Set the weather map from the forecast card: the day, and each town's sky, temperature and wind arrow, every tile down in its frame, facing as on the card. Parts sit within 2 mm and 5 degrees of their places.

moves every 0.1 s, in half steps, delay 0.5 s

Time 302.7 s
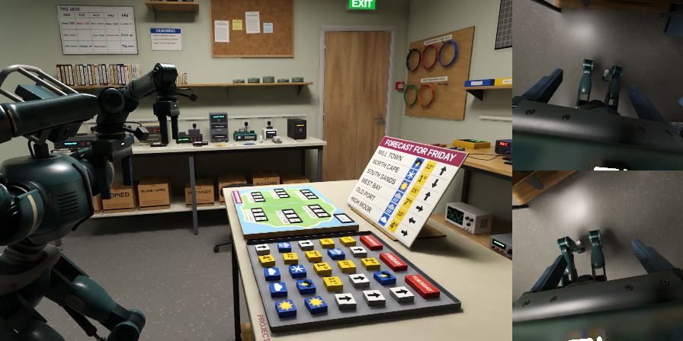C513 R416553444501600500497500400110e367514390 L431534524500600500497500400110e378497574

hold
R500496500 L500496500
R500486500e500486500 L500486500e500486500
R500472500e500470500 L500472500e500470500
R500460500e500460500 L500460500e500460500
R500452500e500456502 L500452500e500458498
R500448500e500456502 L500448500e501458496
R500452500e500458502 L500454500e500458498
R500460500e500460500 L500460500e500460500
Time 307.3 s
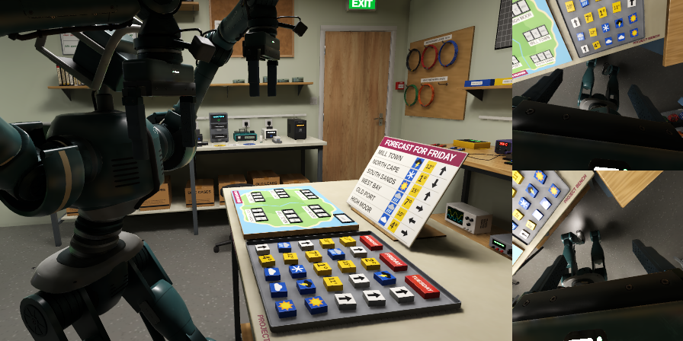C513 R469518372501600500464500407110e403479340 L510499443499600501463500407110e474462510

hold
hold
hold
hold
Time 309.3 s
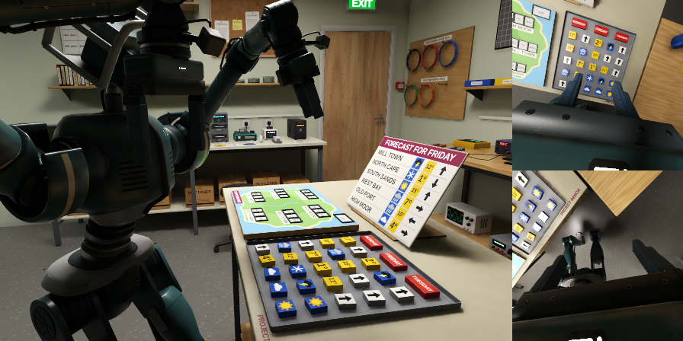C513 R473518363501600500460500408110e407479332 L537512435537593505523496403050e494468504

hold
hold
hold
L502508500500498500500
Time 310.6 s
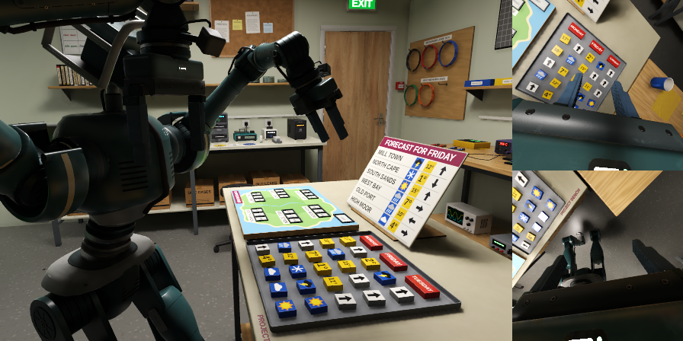C513 R473518363501600500460500408110e407479331 L549526437545589506552479417050e500474505

L552610508484462515500e538564484
L550606505487462513500e533564479
L550600505489462514500e535578479
L552594506489462514500e532582476
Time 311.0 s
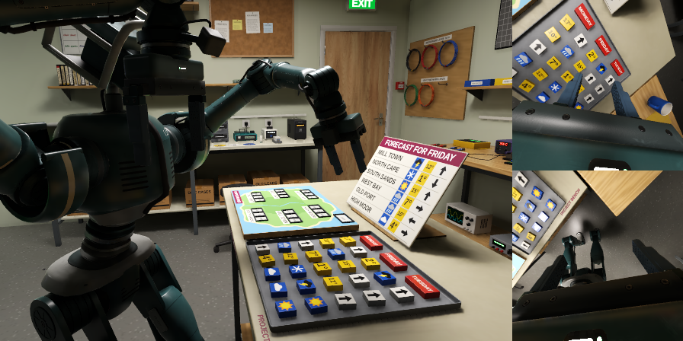C513 R473518363501600500460500408110e407479331 L558544438535594505572477434050e509483504

L552586508490462516500e524576466
L550574505492462517500e514568456
L548562505493462515500
L546552504495464513500
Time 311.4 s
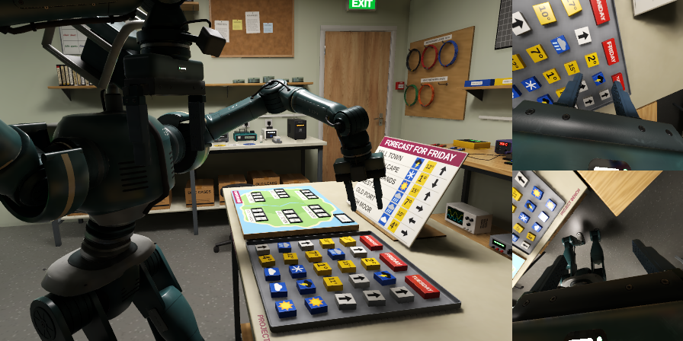C513 R473518363501600500460500408110e407480332 L570571439521598503591482464050e518498500

L538538504496472509500
L526526504498480508500
L516516504499488504500
L506510501
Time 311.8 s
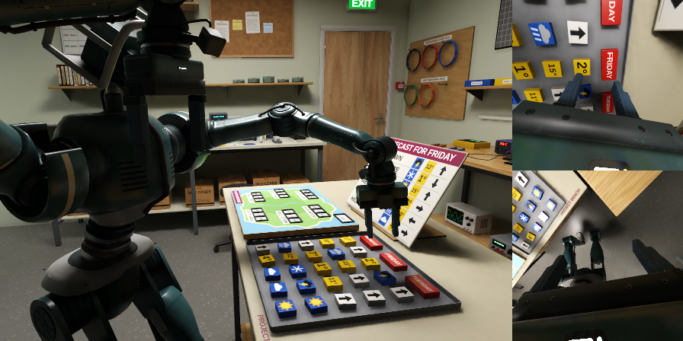C513 R473518363501600500460500408110e407479332 L581588441508600501599492493050e524515492

L504504501
hold
hold
hold
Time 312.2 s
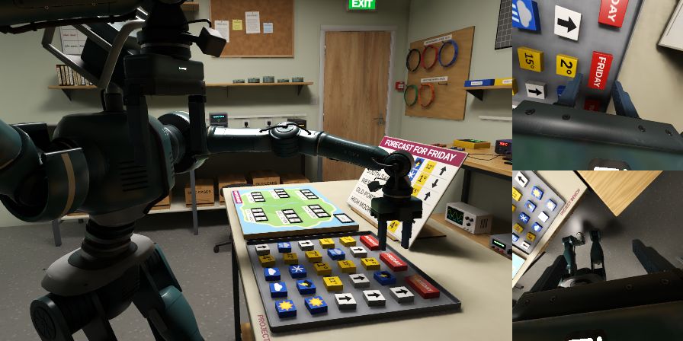C513 R473518363501600500460500408110e407479331 L588596442500600500599500512050e523528479

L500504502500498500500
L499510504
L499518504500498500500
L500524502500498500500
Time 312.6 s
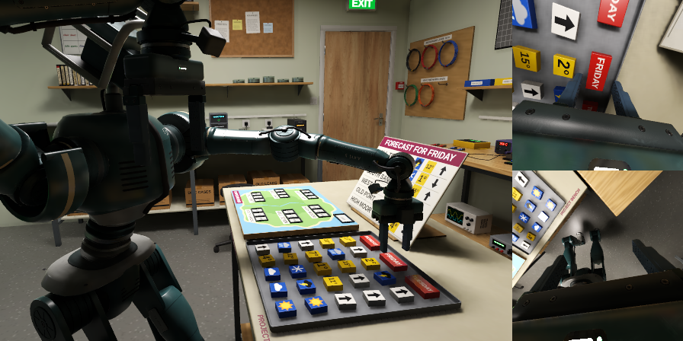C513 R473518363501600500460500408110e407479331 L588597442500600500599500513050e523530477

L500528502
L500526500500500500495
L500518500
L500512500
